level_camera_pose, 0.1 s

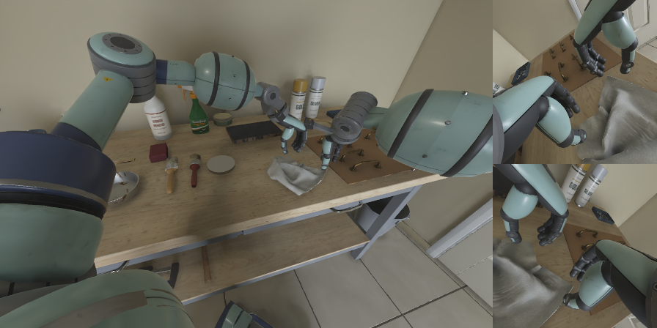R 242 326 434, 0 100 0, 41 0 91, 31, tips 15 23 125, 21 69 126, 4 70 125, -12 70 122. L 157 332 515, 0 100 -2, -94 0 -34, 31, tips 15 -24 124, 21 -70 126, 4 -69 125, -12 -71 122. Camera 389, 0 61 79, 100 1 0
R560581358500600500541500591031t500500500i500500500m500500500r500500500 L539583379500600498406500466031t500500500i500500500m500500500r500500500

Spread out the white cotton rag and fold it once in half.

R560581358500600500541500591032 Lt500499500
